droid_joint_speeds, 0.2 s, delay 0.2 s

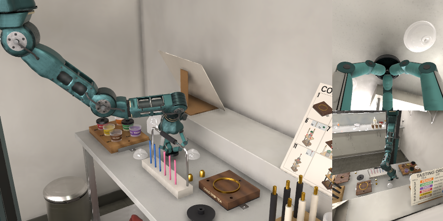R joints 2 40 53 39 -102 80, 572 50 28, 0 0 -100, 23 -97 0, 10, tips 0 -14 136, 11 7 136, -11 7 136. Torso joints 686. Base. Camera 368 -1299 736, 13 92 -36, 99 -15 -3

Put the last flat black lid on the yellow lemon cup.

[-0.46, -0.42, 1.12, 0.06, -0.05, 1.04, 1.00, 0.000, 0.000, 0.000, 0.000, 0.000, 0.000, 0.000, 0.000, 0.000, 0.000, 0.000, 0.000, 0.00]
